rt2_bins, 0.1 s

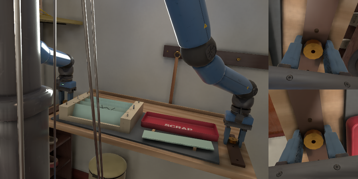R 399 -572 13, 0 0 -100, 12 99 0, 42. L 529 229 14, 0 0 -100, 17 99 0, 42. Base. Camera -401 -285 390, 95 16 -26, 19 -98 9

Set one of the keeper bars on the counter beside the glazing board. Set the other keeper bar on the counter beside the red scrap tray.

0 128 128 128 128 128 128 112 128 128 128 128 128 128 112 128 128 128
